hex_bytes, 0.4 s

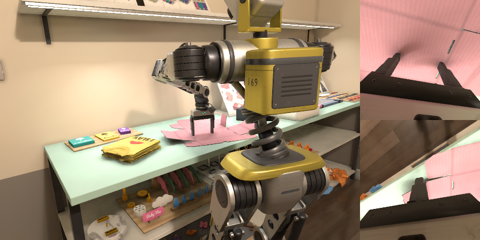R 373 343 1179, 0 100 1, -96 0 -28, 0. L 101 372 1206, 0 100 0, -96 0 -28, 94. Base. Camera 387, -1 24 97, 100 4 0

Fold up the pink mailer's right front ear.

80C7F7818800800800FFF80080080080080080024C800800800
